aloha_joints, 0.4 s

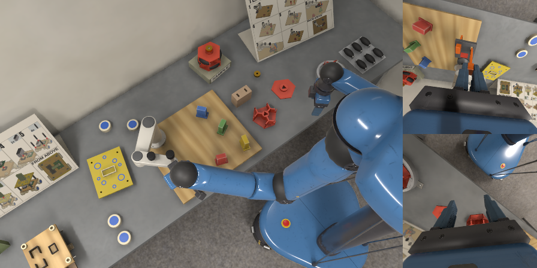R joints -26 -10 114 0 -103 -22, 341 -89 134, 0 0 -100, -75 66 0, 64. L joints 53 8 111 17 -105 -47, 388 525 240, 35 0 -94, -1 100 0, 13. Torso joints 819. Base. Camera 4 615 1400, 36 -19 -91, -57 -82 -5
[0.931, 0.142, 1.930, 0.294, -1.837, -0.813, 0.14, -0.453, -0.178, 1.984, 0.001, -1.805, -0.391, 0.68, 0.819, 0.000, 0.000, 0.000]

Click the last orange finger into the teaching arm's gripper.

[0.931, 0.133, 1.911, 0.292, -1.810, -0.821, 0.00, -0.452, -0.178, 1.984, 0.001, -1.805, -0.391, 0.68, 0.819, 0.000, 0.000, 0.000]
